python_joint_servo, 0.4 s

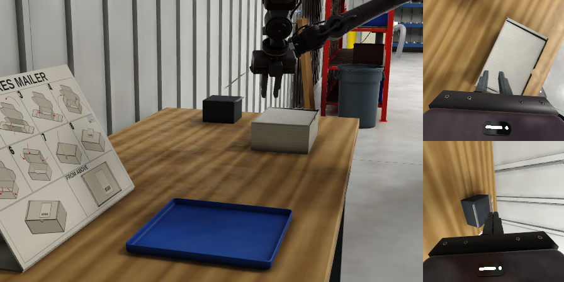R joints 60 54 -89 79 0 -16 -6, 715 -285 187, 86 17 -48, 47 9 88, 0. L joints 87 19 -111 82 -43 -2 95, 558 -26 154, 22 -36 -91, -85 -53 0, 22. Torso joints 844. Base. Camera -24 1467 400, 44 -87 -23, -89 -45 0
right.servo_j([1.052, 0.940, -1.555, 1.383, 0.006, -0.272, -0.106])
right.gripper.move(0.000)
left.servo_j([1.519, 0.333, -1.944, 1.439, -0.742, -0.042, 1.660])
left.gripper.move(0.022)
torso.move(0.844)
base.move(0.000, 0.000, 0.000)

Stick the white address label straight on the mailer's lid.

right.servo_j([1.023, 1.033, -1.622, 1.692, 0.110, -0.486, -0.135])
left.servo_j([1.532, 0.338, -1.938, 1.450, -0.754, -0.038, 1.666])
torso.move(0.837)
